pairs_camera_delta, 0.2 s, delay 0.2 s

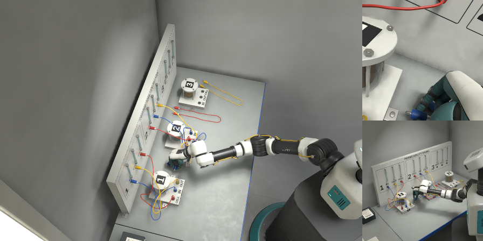R -33 247 1866, -9 70 71, -92 -33 22, 3, tips 14 32 124, 17 57 126, 7 45 62, -10 42 56, -22 42 51. Base. Camera 1762, -1 -53 -85

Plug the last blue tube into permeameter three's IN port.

position x=+18 y=+23 z=-46 rotation rx=-0.1 ry=+0.1 rz=-0.1 grip=-3 thumb thumb_x=+4 thumb_y=+14 thumb_z=-4 index index_x=+1 index_y=-14 index_z=-5 middle middle_x=+0 middle_y=+0 middle_z=+1 ring ring_x=+0 ring_y=+0 ring_z=+0 little little_x=+0 little_y=+0 little_z=+0 | base forward=+0 left=+0 turn_left=+0.0
